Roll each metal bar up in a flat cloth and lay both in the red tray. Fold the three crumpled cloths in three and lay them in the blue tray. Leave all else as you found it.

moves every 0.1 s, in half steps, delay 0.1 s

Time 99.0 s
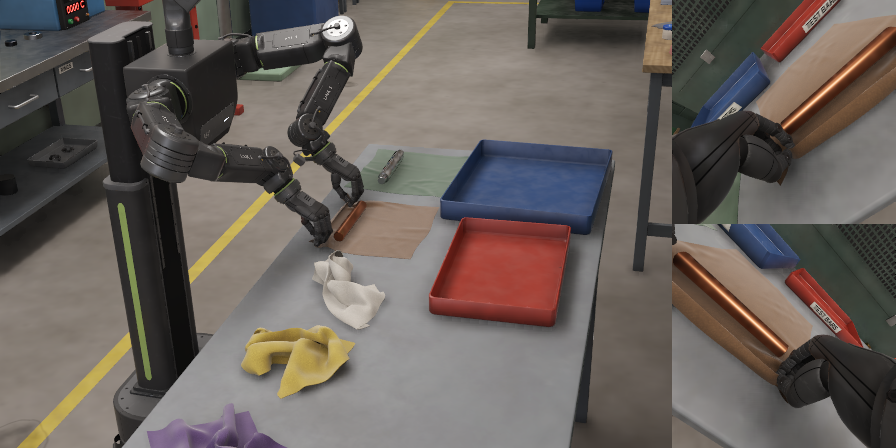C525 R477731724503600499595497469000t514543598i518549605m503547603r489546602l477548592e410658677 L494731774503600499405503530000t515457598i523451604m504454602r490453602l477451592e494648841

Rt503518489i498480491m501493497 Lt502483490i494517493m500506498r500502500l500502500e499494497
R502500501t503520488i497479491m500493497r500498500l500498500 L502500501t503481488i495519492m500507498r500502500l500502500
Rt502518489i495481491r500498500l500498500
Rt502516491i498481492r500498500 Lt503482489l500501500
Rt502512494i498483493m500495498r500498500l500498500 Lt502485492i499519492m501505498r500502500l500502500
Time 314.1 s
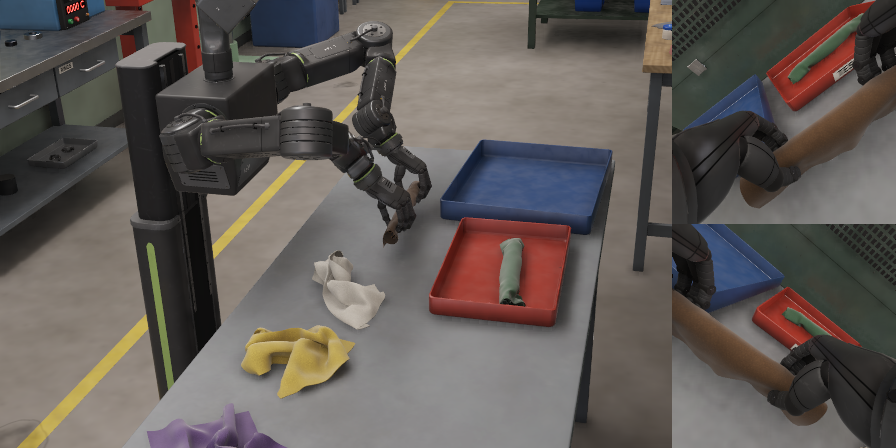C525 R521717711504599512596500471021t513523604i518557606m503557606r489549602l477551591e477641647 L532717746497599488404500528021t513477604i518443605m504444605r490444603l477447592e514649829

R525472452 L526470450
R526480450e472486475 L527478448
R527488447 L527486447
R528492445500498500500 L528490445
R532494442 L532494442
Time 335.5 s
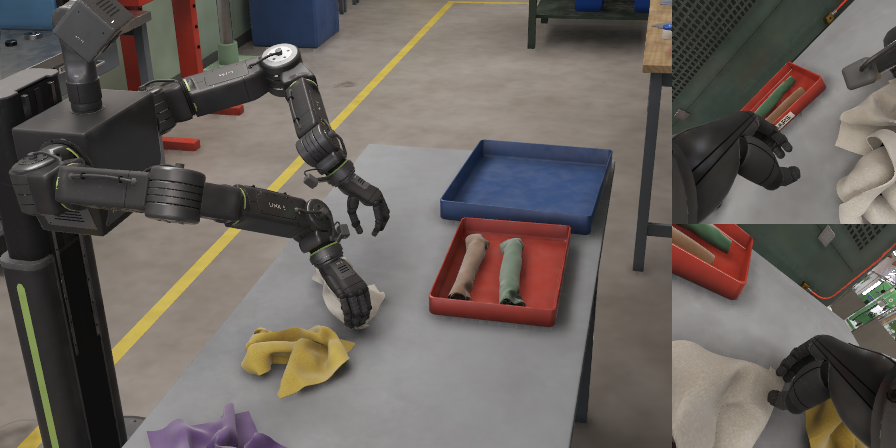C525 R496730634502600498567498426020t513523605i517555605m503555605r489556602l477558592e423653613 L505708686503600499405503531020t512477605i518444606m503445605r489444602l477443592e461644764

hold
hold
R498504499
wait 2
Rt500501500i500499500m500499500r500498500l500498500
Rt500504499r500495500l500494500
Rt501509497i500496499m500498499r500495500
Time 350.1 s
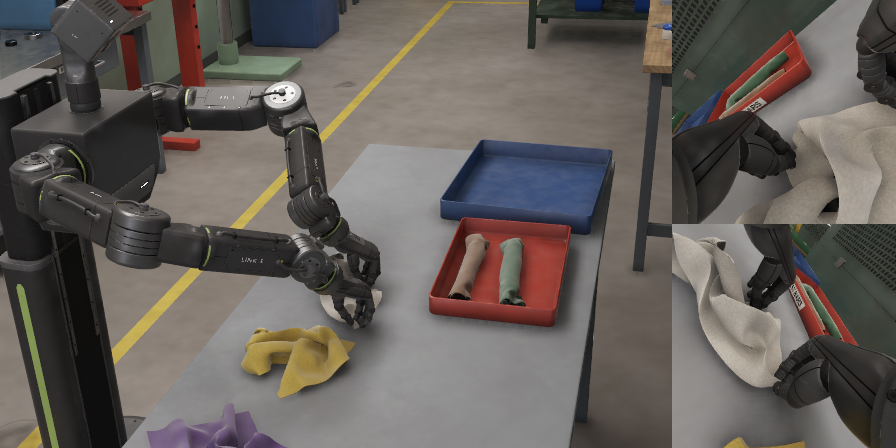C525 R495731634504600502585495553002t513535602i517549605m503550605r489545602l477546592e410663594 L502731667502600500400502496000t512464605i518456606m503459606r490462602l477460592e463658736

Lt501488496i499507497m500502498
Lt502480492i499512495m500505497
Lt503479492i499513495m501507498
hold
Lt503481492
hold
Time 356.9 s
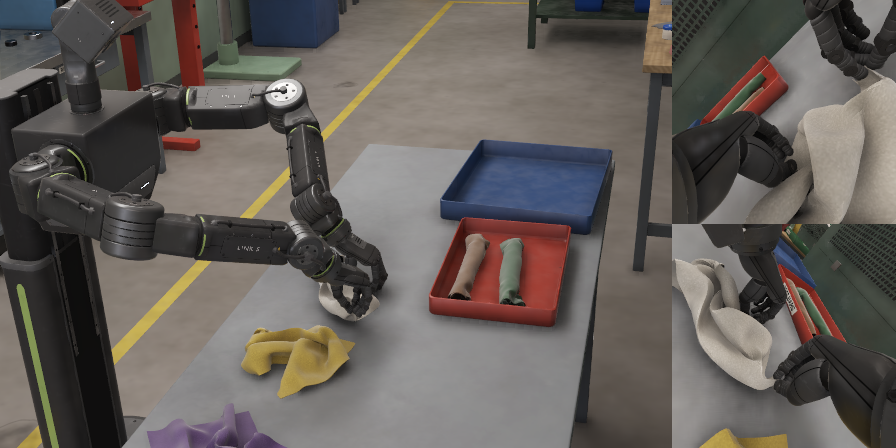C525 R495723632504600502585496553000t512538602i518548606m504544603r489542602l477543592e408658593 L502731664503600499403503524008t513469603i518450604m504446605r489449602l477447592e464657738

L499502502t501492498i500505499m500503499l500504500
hold
Lt501490497i500505498m500503499
Lt500495498r500502500l500502500
Lt499508503i500497501m500499501r500498500l500498500
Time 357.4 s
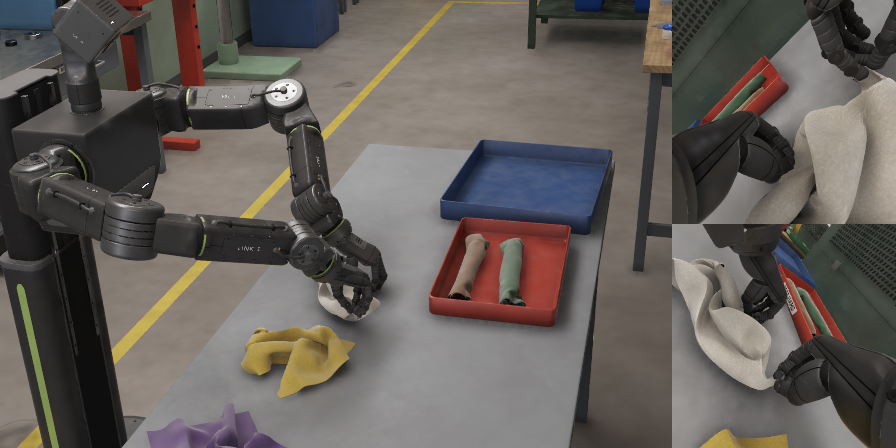C525 R495724632504600502585496553000t512538602i518548606m504544603r489542602l477543592e408658593 L502731664503600499403503524000t514462601i518454604m504449604r489452602l477450592e464657738

Lt499508503i500496501m500498501r500501500l501500500
Lt500502501i500499501m500499501l500501500
Lt500504502m500503501r500501500l500501500
Li500500501
Lt500505501i500498501m500502500
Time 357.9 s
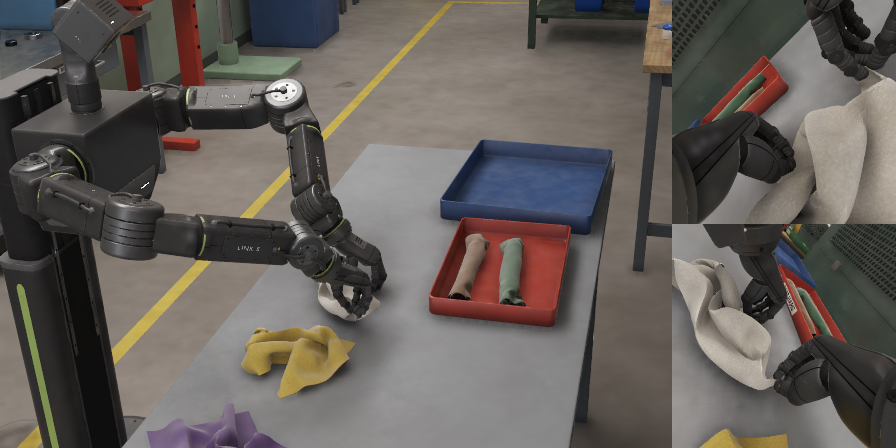C525 R495723632504600502585496553000t512538602i518548606m504544603r489542602l477543592e408658593 L502731664503600499403503524002t513465603i518453604m504449605r489453602l477451592e464657738

Lt500497499i500502500m500501499r500503500l500503500
Lt501490496i500505498m500503498
Lt501485494i499508497m500504498
hold
Lt502490496
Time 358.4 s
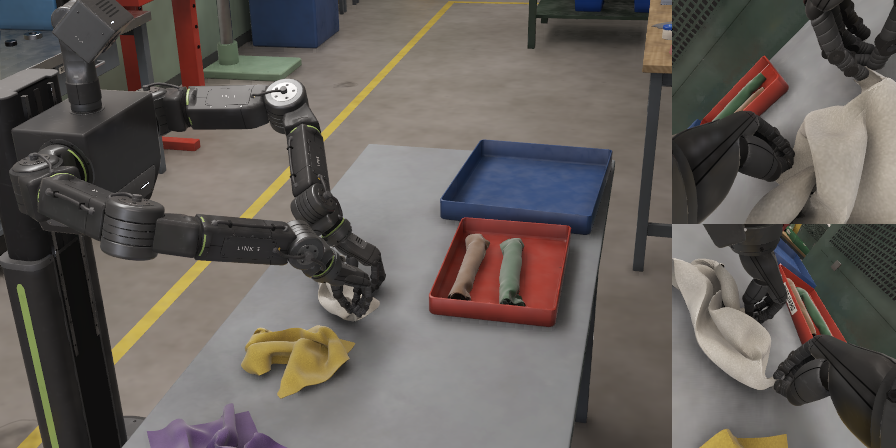C525 R495723632504600502585496553000t512538602i518548606m504544603r489542602l477543592e408658593 L502731664503600499403503524000t512460601i517454604m504453604r489455602l477454592e464657738

L499502502t501507503i500498501m500499502r500502500l500502500
Lt501504503i501502501m500502502r500505500l500505500
Lr500505500
Lt500499502i500503501m500504501r500505500l501505500
Lt500497501i500505500m500505500
Lt500496500i500506499m500505500
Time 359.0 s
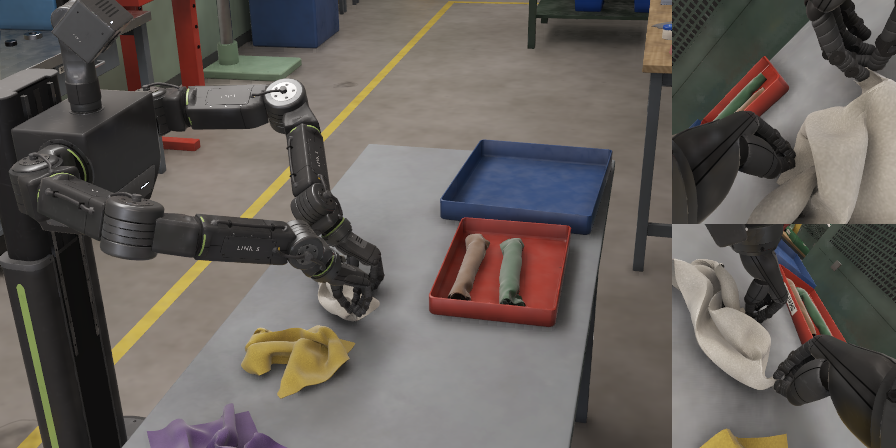C525 R495723632504600502585496553000t512538602i518548606m504544603r489542602l477543592e408658593 L502731664503600499403503524000t512464604i518456606m504455605r489460603l476459592e464657738

Lt501496499i500505498
Lt501489496i499508497m500504498
Lt502482493i498511496m500505497
Lt503477491i498512495m501506497
hold
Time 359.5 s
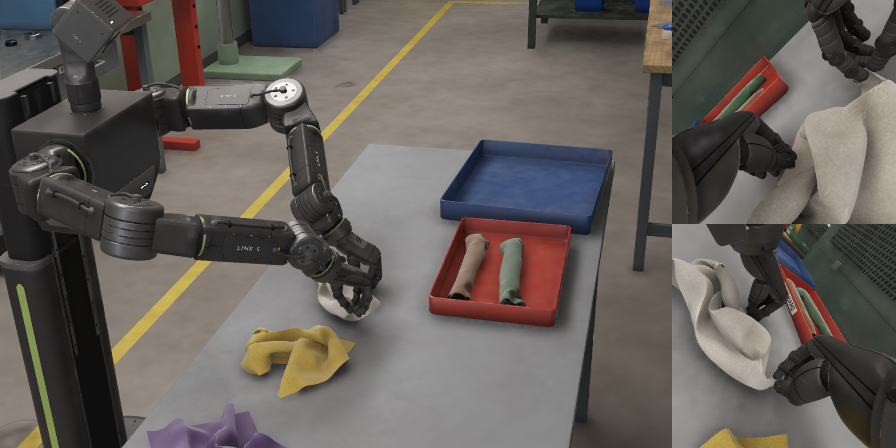C525 R495723632504600502585496553000t512538602i518548606m504544603r489542602l477543592e408658593 L502731664503600499403503524000t511462605i518458605m503460605r489462602l477461592e464657738

hold
hold
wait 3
L501496503
L500486504
L502478505
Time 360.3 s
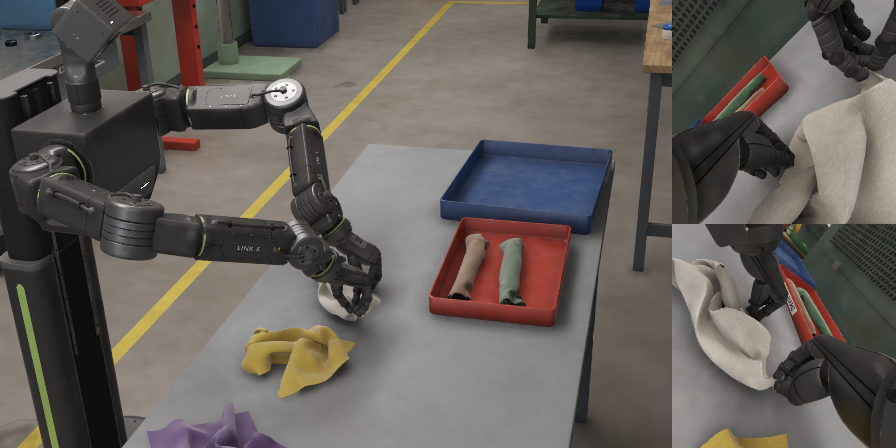C525 R495723632504600502585496553000t512538602i518548606m504544603r489542602l477543592e408658593 L502731664503600499403503524000t511462605i515457606m504460605r489462602l477461592e464657738

L502470505
L502470505
L502470505
L504470506t501499500i503502500m499498500r500497500l500498500
L504472506t501501500r500496500l500496500
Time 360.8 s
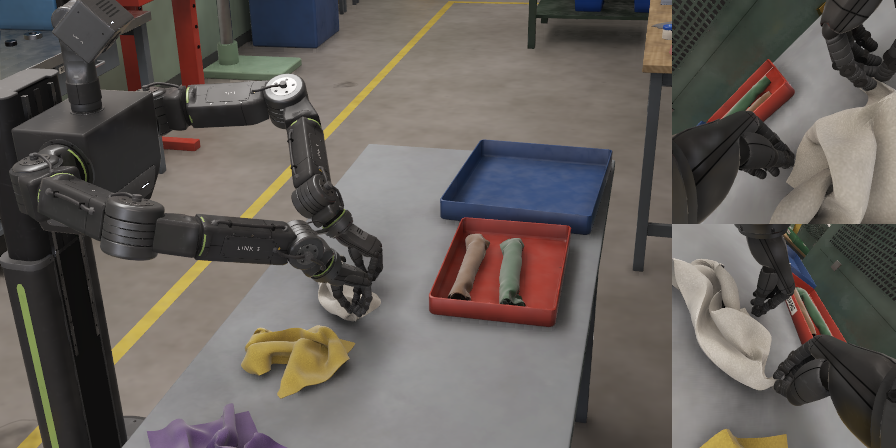C525 R495723632504600502585496553000t512538602i518548606m504544603r489542602l477543592e408658593 L503726665503600499403503524000t511462605i515456606m504460605r489462602l477461592e464654740

L502480505
Lt501500499
hold
hold
Lt501498499i499502499
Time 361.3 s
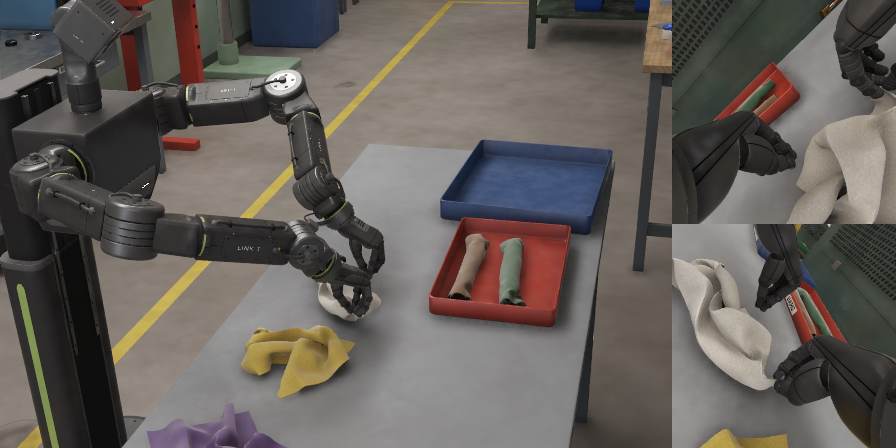C525 R495723632504600502585496553000t512538602i518548606m504544603r489542602l477543592e408658593 L504722665503600499403503524000t512464605i518457606m503459605r489458602l477457592e464653741

Lt501497499
L497498501m500501500
hold
Lt501497499
Li501500500
Li501499500
hold
Lt501498499m500499500
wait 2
Lt501496499m500501500
Li500499500
hold
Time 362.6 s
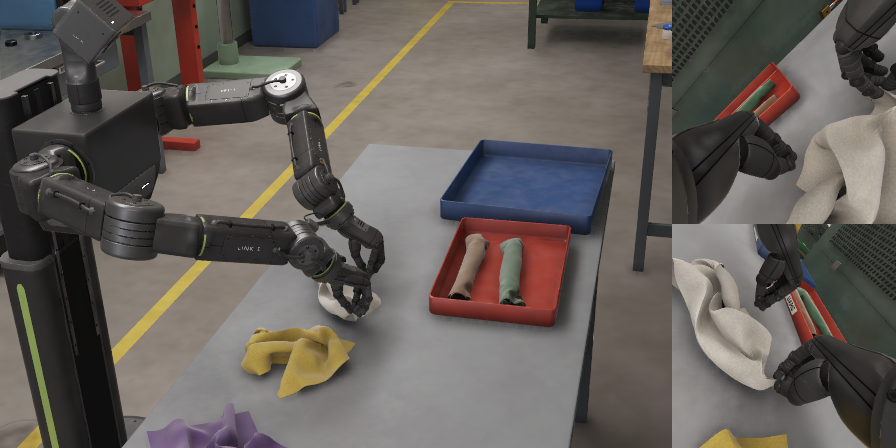C525 R495723632504600502585496553000t512538602i518548606m504544603r489542602l477543592e408658593 L504722665503600499403503524000t511465604i518459605m503459605r489458602l477457592e464653741

Lt500497499m500500499
Lt500498499
hold
Lt501496499
Li500499500m500501500
Lt501495498
Lt501496499
Lt501497499
Lt501496499
Lt501497499
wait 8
Li501498500
hold
hold
L496500498499498497500r500499500l500499500
L493504495499494497500t500499499i501497501m500499500
L492506492499492497500t500506500i501491501m500493500r500493500l500495500
L491508492499492497500t500503500m500497500r500497500l500497500
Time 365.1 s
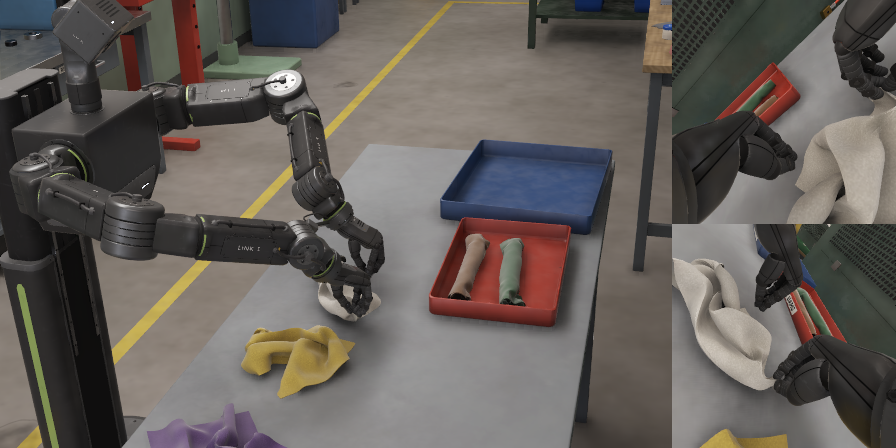C525 R495723632504600502585496553000t512538602i518548606m504544603r489542602l477543592e408658593 L504722665504600499403504523000t511465604i519459605m503458605r489458602l477456592e464653741

L492510492499492497500t500508500i500488501m500492500r500493500l500494500
L492510492500490496500t501502500i500493500m500498500r500498500l500497500
L492512494500490496500t501506500i499493499m500493500r500493500l500492500e497504477
L492512494500492496500t501510500i499491499m500490500r500489500l500492500
L493514497499494497500t501511500i499490499m500488500r500489500l499488500
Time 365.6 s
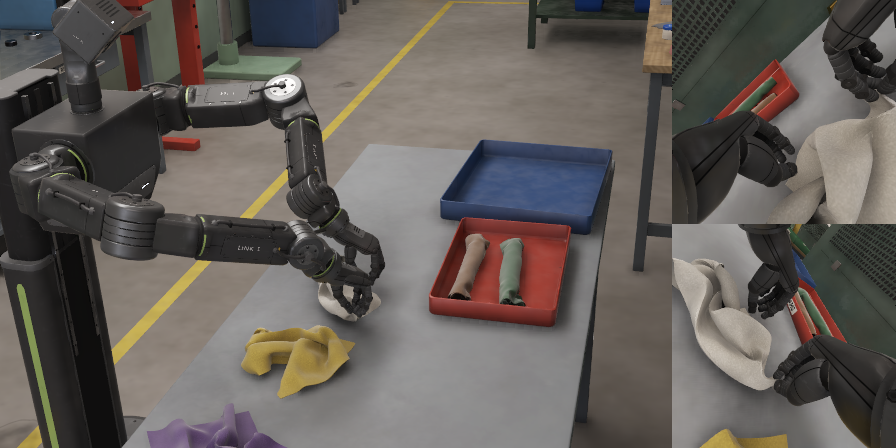C525 R495724632504600502585496553000t512538602i518548606m504544603r489542602l477543592e408658593 L502725663506600499402506516009t512472604i519449606m503451605r489451602l477449592e463654737

L495516496r500492500l500491500
L494518498500498500500
L496520498t500501500i500499500
L494522499
L496522500
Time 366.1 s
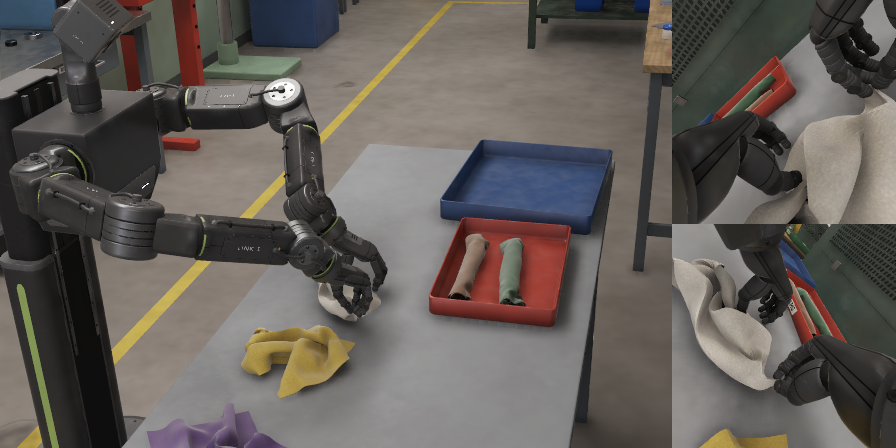C525 R495723632504600502585496553000t512538602i518548606m504544603r489542602l477543592e408658593 L502728662507600499401507513031t512482604i518439605m503439605r489439602l477437592e463656735

L496516500
hold
hold
Lt501501501
hold
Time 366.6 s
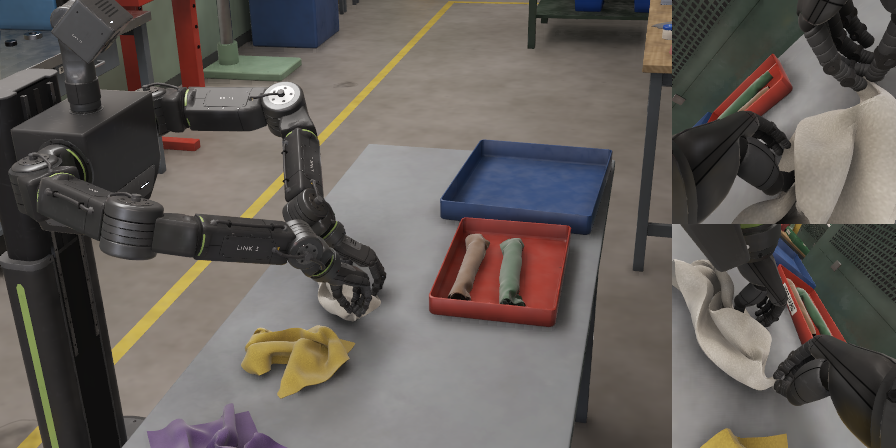C525 R495723632504600502585496553000t512538602i518548606m504544603r489542602l477543592e408658593 L501731662507600499401507513030t512481604i518439605m503439605r489439602l477437592e463658734

hold
L501508503499500502500t501499500i500501500m500501500r500504500l500504500
L502508501500500504500t501494499i500504499m500502499r500505500l500506500
Lt501500500i500501500m501500500r500503500l500503500
L502508501t501493499i500503499m500501499r500503500l500503500
Lt502488498i499505499m500503500
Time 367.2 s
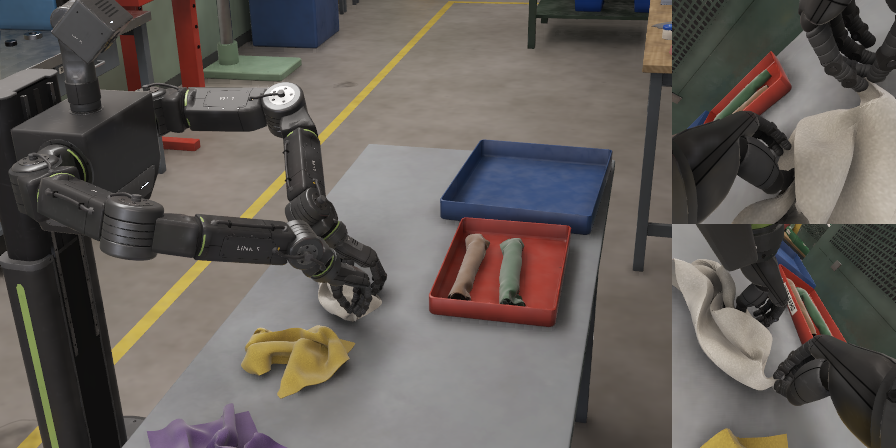C525 R495723632504600502585496553000t512538602i518548606m504544603r489542602l477543592e408658593 L501731661504600499401504513026t512479604i518441605m503440605r489443602l477442592e463658734

Lt502484496i499508498m500504499
Lm500504500l500501500
Lt501492498i500506499m500504500r500502500l500503500
Lm500503500r500503500
L497502501t500501501i500502500r500504500l500503500
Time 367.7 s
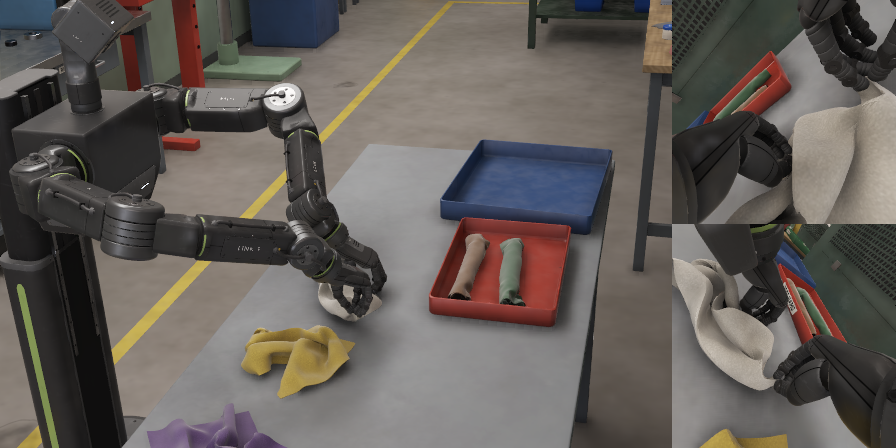C525 R495724632504600502585496553000t512538602i518548606m504544603r489542602l477543592e408658593 L502731661505600499401505513003t514463600i517450603m503446604r489446602l477444592e463658734

Lt498515505i500492503m500496502r500496500l500496500
Lt498514504i501492503m500497502r500497500l500497500
L499502502t499511503i501491503m500497503
Lt500503502i500498501m500499501r500503500l500503500
L501504503t500495499i500502499m500501499r500505500l500505500
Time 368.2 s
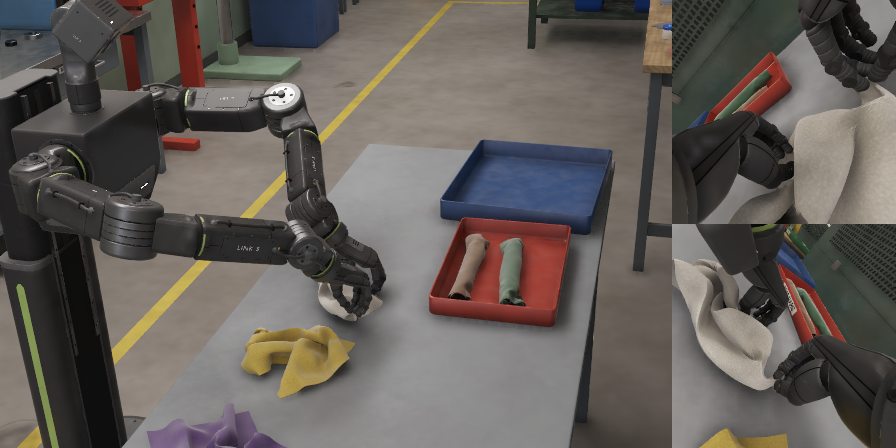C525 R495723632504600502585496553000t512538602i518548606m504544603r489542602l477543592e408658593 L502731661505600499401505513012t513471603i518447605m503445605r489445603l477443592e463658734

Lt501488497i500507498m500503499r500505500l500505500
Lt501491497i500506498r500504500l500504500
Lt500497499i500503500m500501500
L497502501t500500501i500501500m500501500
L499502502t499511504i500496502m500499502r500497500l500497500
Lt499509503i500497502m500500502r500498500l500498500
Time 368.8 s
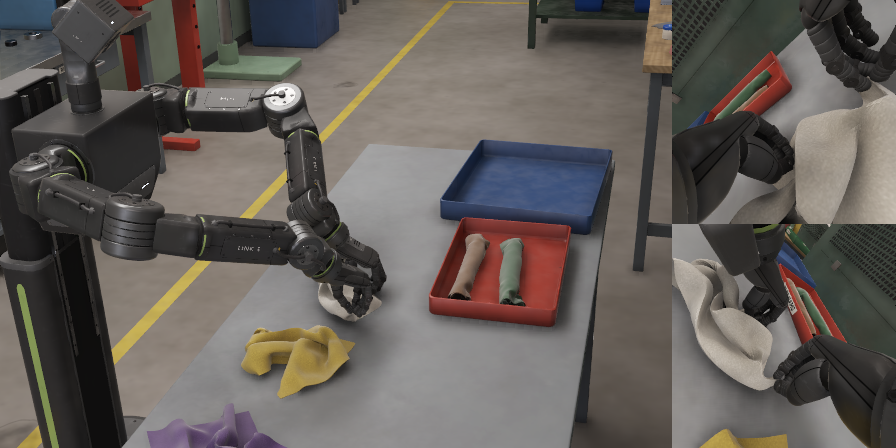C525 R495723632504600502585496553000t512538602i518548606m504544603r489542602l477543592e408658593 L502731661505600499401505513000t513463601i518452604m503448604r489451603l476449592e463658734

Lt500503501i500498501m500499501r500502500l500502500
L500504500t500495498i500503499m500501499r500504500l500504500
Lt501491497i500504498m500501499
Lt500494498i500503499m500501500
Li500501500
